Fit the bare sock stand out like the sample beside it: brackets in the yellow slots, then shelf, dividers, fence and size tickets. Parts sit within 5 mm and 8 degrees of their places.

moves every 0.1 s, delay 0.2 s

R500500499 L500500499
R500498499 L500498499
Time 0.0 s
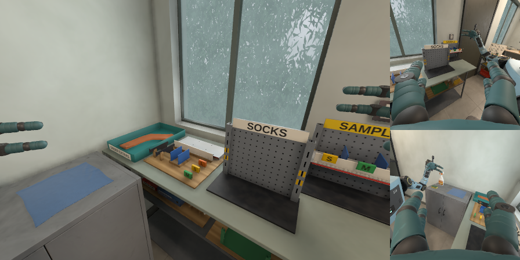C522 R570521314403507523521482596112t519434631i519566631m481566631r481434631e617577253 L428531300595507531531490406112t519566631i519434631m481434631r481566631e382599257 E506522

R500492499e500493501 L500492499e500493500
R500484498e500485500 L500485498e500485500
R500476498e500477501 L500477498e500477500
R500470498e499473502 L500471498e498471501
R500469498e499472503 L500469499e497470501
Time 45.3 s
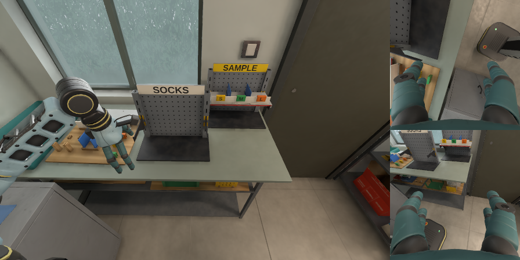C544 R601588241476548585597505525112t519434631i519566631m481566631r481434631e555605173 L440603329511598514526511404112t519566631i519434631m481434631r481566631e384582274 E511544

B504505500
B511514500
B519523500
B526531500
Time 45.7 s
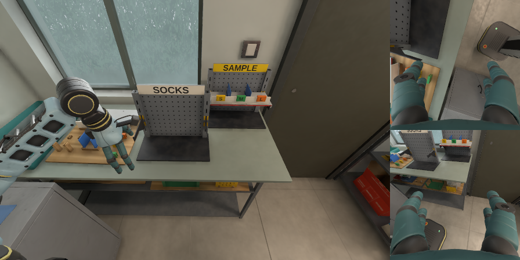C543 R601589241476547585597505525112t519434631i519566631m481566631r481434631e553605175 L439602330511598515526512404112t519566631i519434631m481434631r481566631e382582276 E511544

L496503505499500499500 B532539501
B537545501
B541549501
B543551500
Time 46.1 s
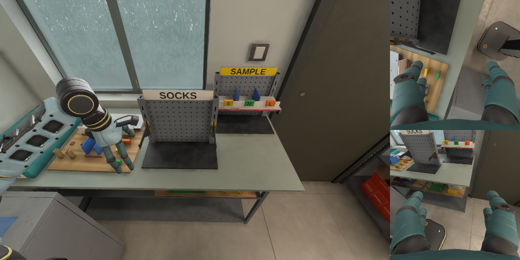C544 R601589241476547585597505525112t519434631i519566631m481566631r481434631e552605176 L439603329511598514526511404112t519566631i519434631m481434631r481566631e381582277 E511544

B543552500
B542551500
B540548501
B537544501
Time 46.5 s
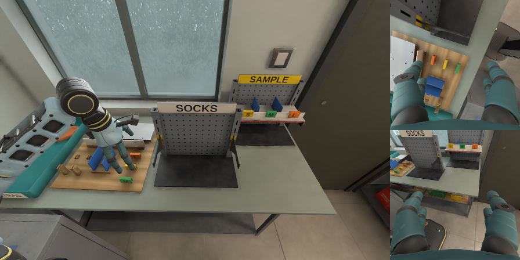C544 R601589241476548585597505525112t519434631i519566631m481566631r481434631e553605175 L440603329511598514526511404112t519566631i519434631m481434631r481566631e381582277 E511544

B532538501
B526532500
B519524500
B512515500
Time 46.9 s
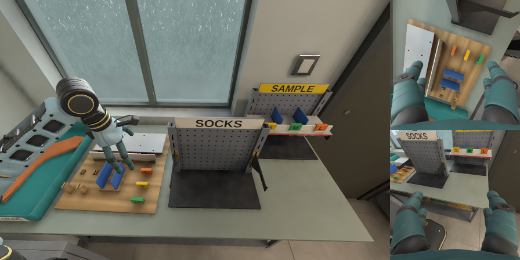C544 R602588241476548584597504525112t519434631i519566631m481566631r481434631e555605173 L440603329512598514526510404112t519566631i519434631m481434631r481566631e383582275 E511544

L502498497
hold
hold
hold
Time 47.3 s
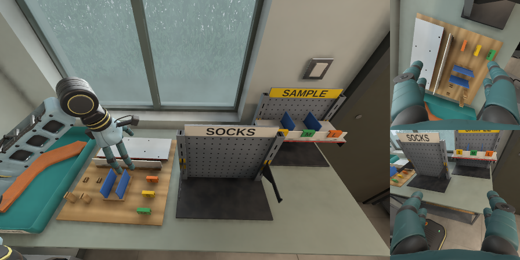C544 R602588240476548585597504525112t519434631i519566631m481566631r481434631e556605172 L440603329512598514526511404112t519566631i519434631m481434631r481566631e385582273 E511544

hold
hold
Lt500502499i500497499m500498499r500502499
Lt500510495i500489495m500490495r500510495
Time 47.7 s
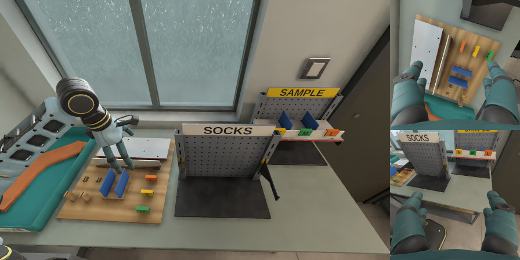C544 R601589241476548585597505525112t519434631i519566631m481566631r481434631e555605173 L440603329511598514526511404112t519566631i519434631m481434631r481566631e384582274 E511544

Lt500520489i500480489m500480489r500520489
Lt500524484i500476484m500476484r500524484
Lt500518487i500481486m500480486r500520486
hold
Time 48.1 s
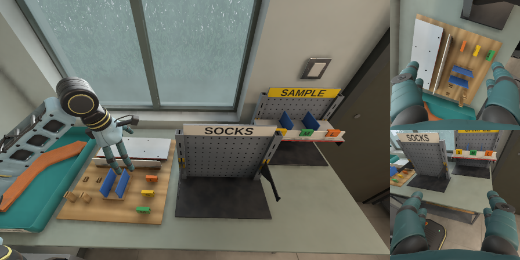C544 R601589241476548585597505525112t519434631i519566631m481566631r481434631e555605173 L440603329511598514526511404112t519581623i519421624m481421625r481579624e384582274 E511544

hold
hold
L500500500t500499501i500501501m500501501r500499501
L498504506499502501500t500487509i500513509m500514509r500486509e499496502
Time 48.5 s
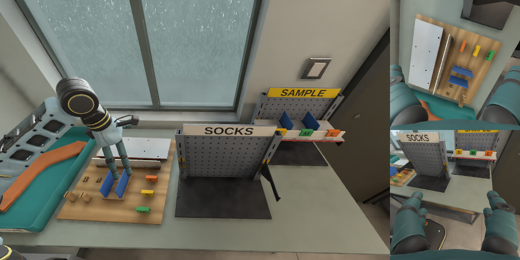C544 R601588241476548585597505525112t519434631i519566631m481566631r481434631e555605173 L440603329511598514526511404112t519594613i519407614m481405613r481595613e384582274 E511544

L495509514499503501500e499492504
L491516525498506502500i500512508e501490509
L487522534497507503500t500491505i500509506m500510506r500490506e506496513
L484527542497509504500t500498501i500505502m500505503r500495503
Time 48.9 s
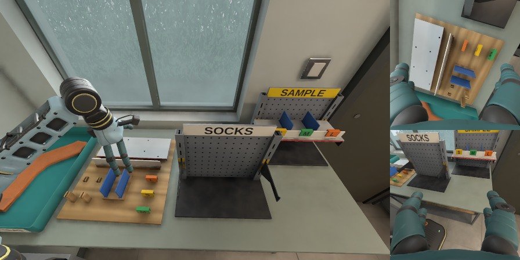C544 R601589241476547585597505525112t519434631i519566631m481566631r481434631e555605173 L438605334511599512523510403112t519582622i519418622m481418621r481582621e384580276 E511544

L483529545497510505500i500504502m500505503r500495503
L483531547497510505500t500497502
L483531546497510505500t500496502
L483531545497510505500
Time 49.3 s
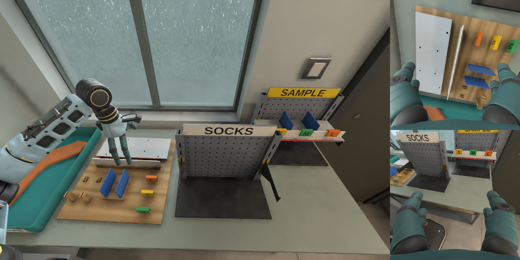C544 R601588241476548585597505525112t519434631i519566631m481566631r481434631e555605173 L432615348507600506511505401112t519579624i519424625m481424625r481576625e390582283 E511544

L484531543497509505500
L487531539498508504500
L489531534499507504500
L493528524
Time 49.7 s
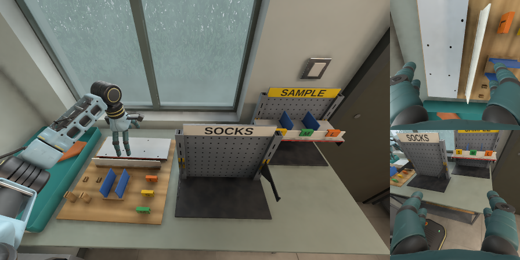C544 R601588241476548585597505525112t519434631i519566631m481566631r481434631e555605173 L426627364502600500500500400112t519575625i519424625m481424625r481576625e400583292 E511544

L496522515
L499513507501501501500
L500506502
L500501500
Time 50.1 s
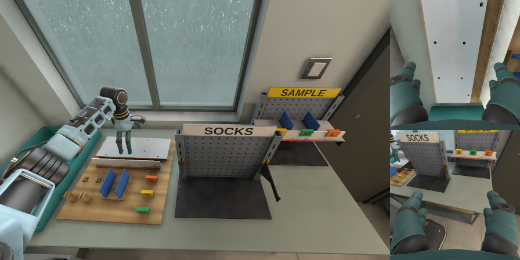C544 R601588241476548585597505525112t519434631i519566631m481566631r481434631e555605172 L424635370500600499496499400112t519575625i519424625m481424625r481576625e406584296 E511544

hold
hold
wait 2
L501499498
hold
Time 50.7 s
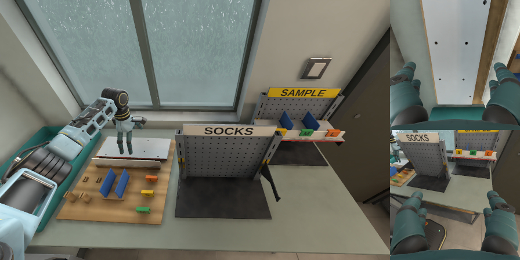C544 R601589241476548585597505525112t519434631i519566631m481566631r481434631e555605172 L424635371500600500496500400112t519575625i519424625m481424625r481576625e407584297 E511544

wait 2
L500508499
L500517498
L501526498
L501528498
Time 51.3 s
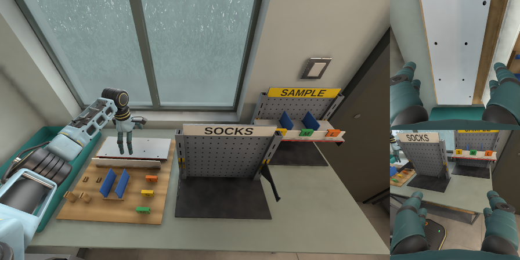C544 R601589241476548585597505525112t519434631i519566631m481566631r481434631e555605173 L424637371500600500496500400112t519575625i519424625m481424625r481576625e407585296 E511544

L501526499
L499522499
L500514499
L500507499
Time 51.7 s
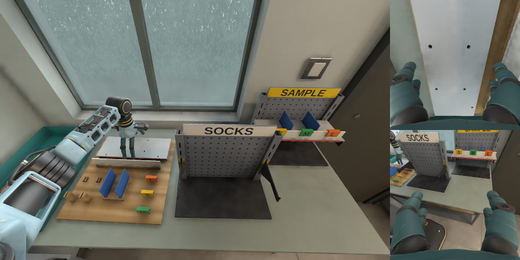C544 R601588241476548585597505525112t519434631i519566631m481566631r481434631e555605172 L425646370500600500496500400112t519575625i519424625m481424625r481576625e409588296 E511544

hold
hold
hold
Lt500490506i500512506m500511506r500489506
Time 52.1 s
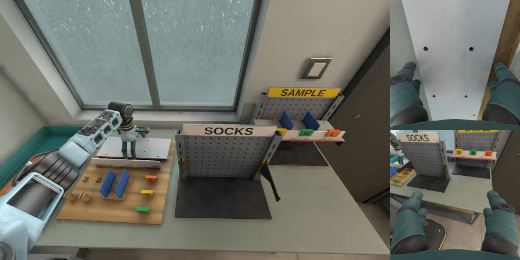C544 R601588241476548585597505525112t519434631i519566631m481566631r481434631e555605172 L425649370500600500496500400112t519575625i519425625m481424625r481576625e409588296 E511544

hold
Lt500489504i500511504m500511504r500489504
Lt500498501i500502501m500501501r500499501
Lt500492503i500512504m500512504r500489504
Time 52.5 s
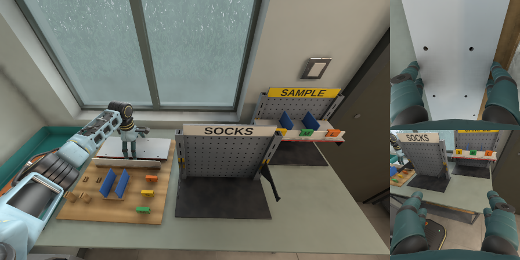C544 R601589241476548585597505525112t519434631i519566631m481566631r481434631e555605173 L425649370500600500496500400112t519568629i519431629m481431629r481569629e409588296 E511544

Lt500486505i500524507m500523507r500478506
Lt500483505i500528507m500527507r500474506
Lm500526506
Li500526506
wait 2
L500494499
L500489499
L500484499
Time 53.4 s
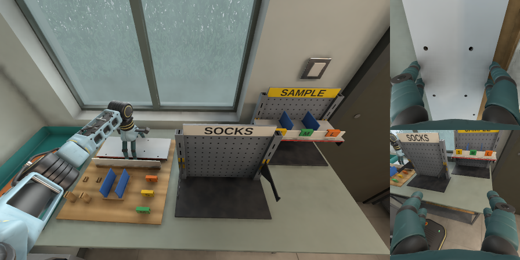C544 R601589241476548585597505525112t519434631i519566631m481566631r481434631e555605173 L425649370500600500496500400112t519567630i519432629m481432630r481567630e409588296 E511544

L500482499
L500478498
L500474497
L500466492
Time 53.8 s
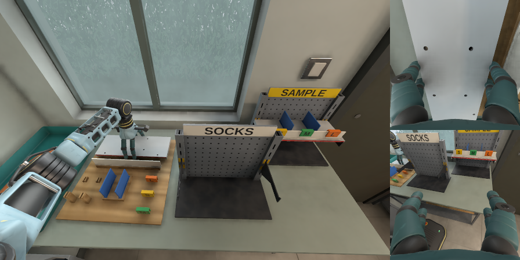C544 R601588241476548585597505525112t519434631i519566631m481566631r481434631e555605172 L425644370500600500496500400112t519567630i519432630m481432630r481567630e408587295 E511544

L500460484
L500457472e473491486
L499458462e468490480
L499461454
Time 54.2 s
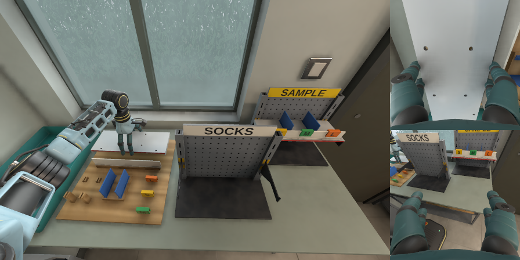C544 R601588241476548585597505525112t519434631i519566631m481566631r481434631e555605172 L425633367500600500496500400112t519567630i519432630m481432630r481567630e402584293 E511544

L499465450
L499468448
L499469448e467478471
L499471449e468471471
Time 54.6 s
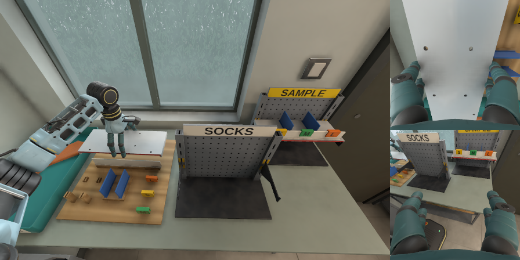C544 R601589241476548585597505525112t519434631i519566631m481566631r481434631e555605173 L424620352500600501496501400112t519567630i519432630m481432630r481567630e390581284 E511544

L499473452e472469472
L500479461e480473478
L500484472
L501491484
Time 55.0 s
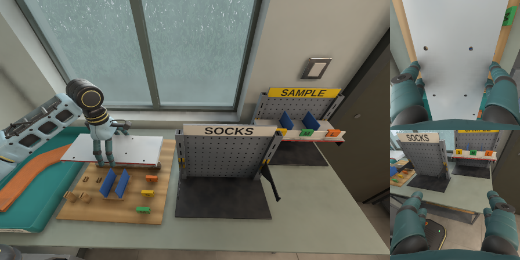C544 R601588241476548585597505525112t519434631i519566631m481566631r481434631e555605173 L424611336500600501496501400112t519567630i519432630m481432630r481567630e380571274 E511544

hold
hold
hold
hold
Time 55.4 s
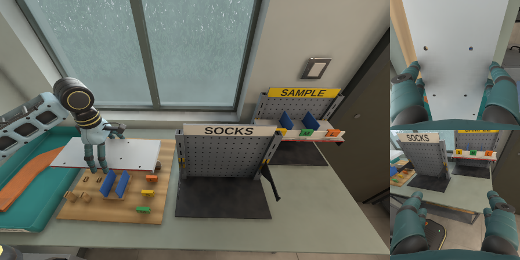C544 R601588241476548585597505525112t519434631i519566631m481566631r481434631e555605173 L424608330500600500496500400112t519567630i519432630m481432630r481567630e378568271 E511544

L500498499 B499499500
B497494504
B491485512
Lt500484504i500527506r500477505 B485474521
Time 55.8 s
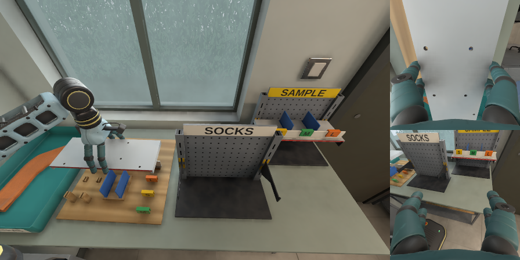C544 R601588241476548585597505525112t519434631i519566631m481566631r481434631e556605172 L424608330500600500496500400112t519567630i519432630m481432630r481567630e379568271 E511544

B479463529
B475454536
B471448541
B469444544
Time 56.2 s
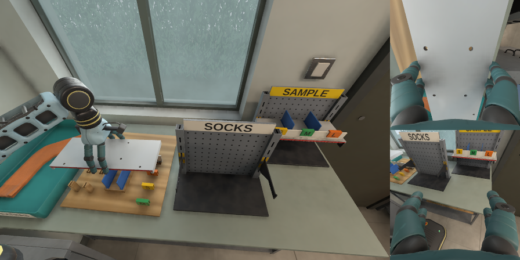C544 R602588240476548585597504525112t519434631i519566631m481566631r481434631e560605170 L425608330500600500496500400112t519567630i519432630m481432630r481567630e381568267 E511544

B468442546
B469442546
B470445544
B473450540
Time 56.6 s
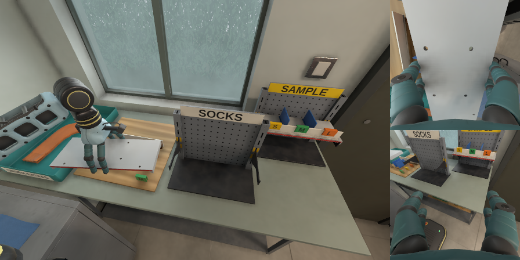C544 R601588241476548585597505525112t519434631i519566631m481566631r481434631e559605172 L424608331500600500496500400112t519567630i519432630m481432630r481567630e380568268 E511544

B476457534
B481465527
B486476519
B493487511
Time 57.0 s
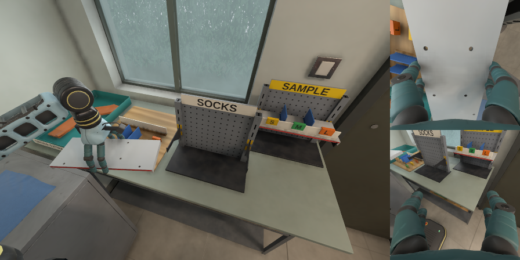C544 R601589241476547585597505525112t519434631i519566631m481566631r481434631e556605173 L424607331500600500496500400112t519567630i519432630m481432630r481567630e378568270 E511544

hold
hold
hold
hold
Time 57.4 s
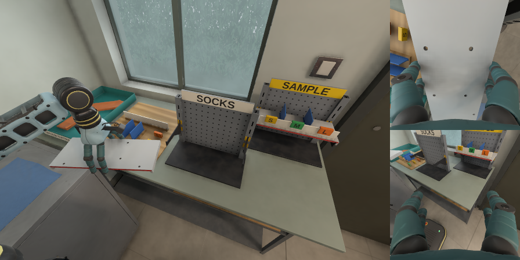C544 R601589241476547585597505525112t519434631i519566631m481566631r481434631e554605173 L424608331500600500496500400112t519567630i519432630m481432630r481567630e377568272 E511544

hold
hold
hold
hold
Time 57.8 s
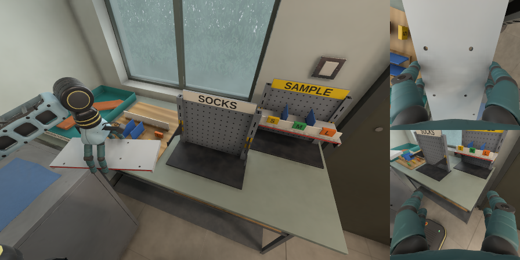C544 R601588241476548585597505525112t519434631i519566631m481566631r481434631e555605173 L424608330500600500496500400112t519567630i519432630m481432630r481567630e378568271 E511544

hold
L509498503500501500500
L519498506500502500500
L535497511500503500500e522520530
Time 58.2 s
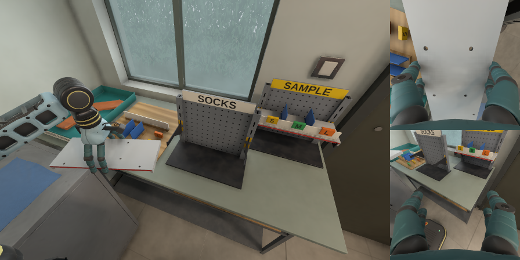C544 R601588241476548585597505525112t519434631i519566631m481566631r481434631e555605172 L424608330500600500496500400112t519567630i519432630m481432630r481567630e379568272 E511544

L546497515500504500500e528516537
L555497517500505500500e532508541
L558497517501506500500e535499542
L560496516501507500500e535490540
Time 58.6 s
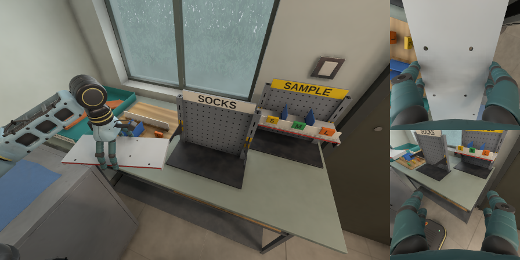C544 R601588241476548585597505525112t519434631i519566631m481566631r481434631e555605173 L436608335500600499492499400112t519567630i519432630m481432630r481567630e387574284 E511544

L561496514501507500500e538489538
L561496512501507500500e539485535
L561496510501507499500e542490531
L562496508501507499500e545490528
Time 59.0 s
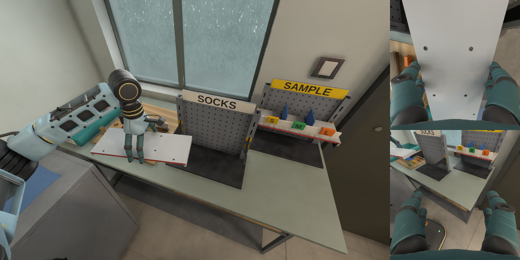C544 R601588241476548585597505525112t519434631i519566631m481566631r481434631e555605172 L457607341499600499484499401112t519567630i519432630m481432630r481567630e401571298 E511544

L562496507500507499500e547488525
L562496506500507499500e550488522
L562497506501507499500
L561498506501507499500
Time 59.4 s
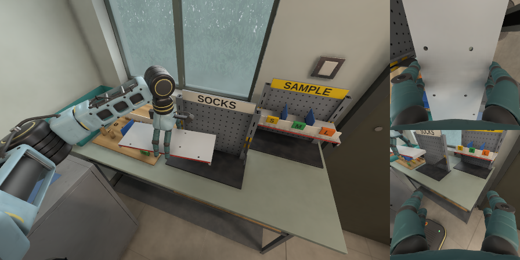C544 R601588241476548585597505525112t519434631i519566631m481566631r481434631e555605172 L478606344499600499476499403112t519567630i519432630m481432630r481567630e417567307 E511544

L559501506501506499500t500483505i500528506m500524506
L551507510500505499500
L542515514500504499500
L528519515
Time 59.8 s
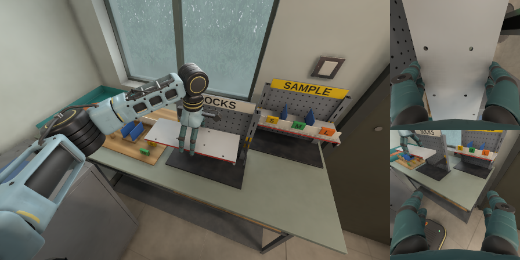C544 R601589241476548585597505525112t519434631i519566631m481566631r481434631e555605172 L499606347499600500468499405112t519567630i519432630m481432630r481567630e436565311 E511544

L516517513501502499500
L506511508
hold
hold
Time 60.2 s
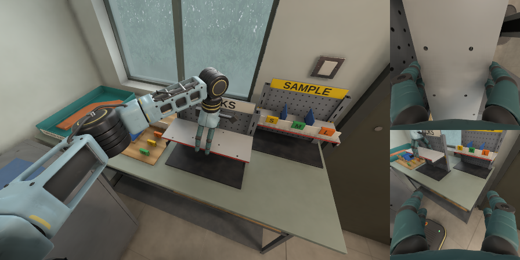C544 R601589241476548585597505525112t519434631i519566631m481566631r481434631e554605172 L508612352499600499465499406112t519567630i519432630m481432630r481567630e446566310 E511544

hold
hold
hold
hold
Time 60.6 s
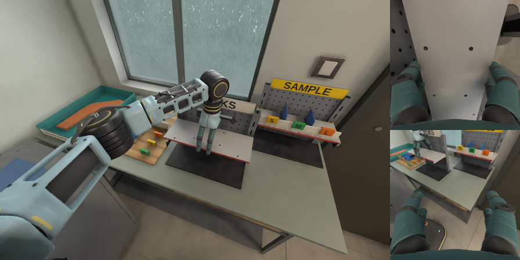C544 R601589241476548585597505525112t519434631i519566631m481566631r481434631e554605172 L509613353499600500465500406112t519567630i519432630m481432630r481567630e446566310 E511544

L498499499
L497499499
hold
hold
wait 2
